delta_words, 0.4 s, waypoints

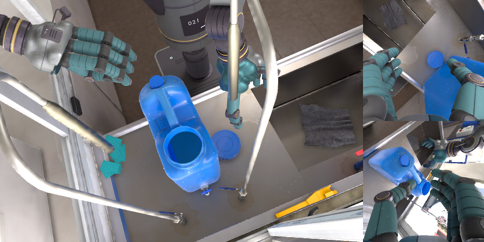R -276 595 415, 77 64 -7, 62 -77 -15, 46, tips 0 -39 231, 37 36 234, 0 36 234, -37 36 234. L 86 858 426, 20 97 -15, -43 -5 -90, 152, tips 0 92 232, 37 -88 235, 0 -88 235, -37 -88 235. Camera 1128, -16 91 39, 99 17 0

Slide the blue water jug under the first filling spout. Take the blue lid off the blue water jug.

R right 21 down 45 near 27 tipnear 10 ccw 8 tipleft 3 close 1t500500500i500501500m500501500r500501500 L left 39 down 76 near 22 tipaway 4 ccw 14 tipleft 6 open 1t500500500i500500500m500500500r500500500
